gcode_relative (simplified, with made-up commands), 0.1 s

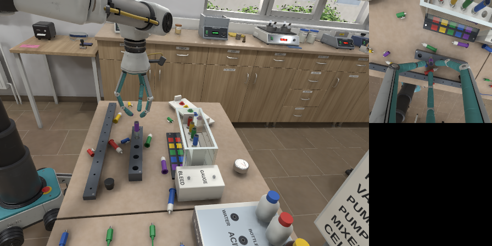R 423 -391 142, 0 0 -100, -69 -72 0, 30, tips 0 -21 200, 19 10 200, -18 11 200. Base. Camera 151 -961 526, 54 63 -55, 80 -59 10

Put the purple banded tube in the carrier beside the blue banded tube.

G91 G1 X0.0 Y0.0 Z0.0 A0.0 B0.0 C0.0 S30.1
